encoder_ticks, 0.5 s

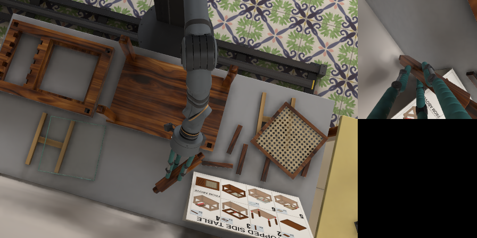R joints -45 27 68 92 45 -31 -111, 751 217 105, 70 -6 -71, -71 -15 -69, 35. Torso joints 788. Base. Camera 735 231 1350, -15 -4 -99, -28 96 0
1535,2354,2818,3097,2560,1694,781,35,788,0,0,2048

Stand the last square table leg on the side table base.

1426,2417,2766,3172,2586,1672,1269,26,788,0,0,2048
